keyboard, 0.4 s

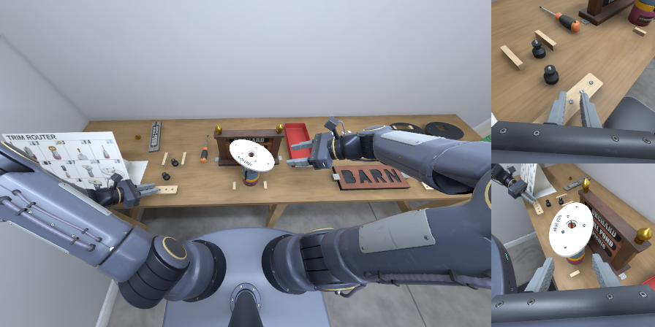R 163 449 335, -73 62 29, 37 0 93, 60. L -412 670 313, 57 64 52, 68 0 -74, 22. Base. Head -3 56. Camera 729, 0 83 55, 100 0 0

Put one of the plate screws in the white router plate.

L> d2 f7 w2 x3
